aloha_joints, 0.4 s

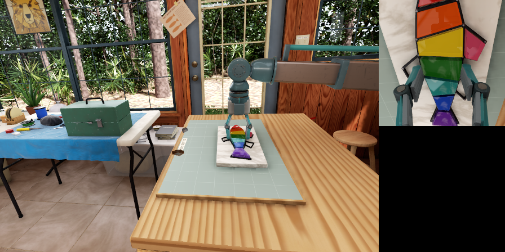R joints 15 95 139 147 0 -95 86, 766 -197 48, 0 0 -100, -98 20 0, 53. Torso joints 603. Base. Camera 944 466 346, -1 -93 -36, -100 3 -6
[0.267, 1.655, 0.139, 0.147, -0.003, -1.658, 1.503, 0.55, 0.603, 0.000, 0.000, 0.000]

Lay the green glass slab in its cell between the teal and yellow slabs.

[0.267, 1.652, 0.139, 0.147, -0.003, -1.655, 1.512, 0.71, 0.603, 0.000, 0.000, 0.000]
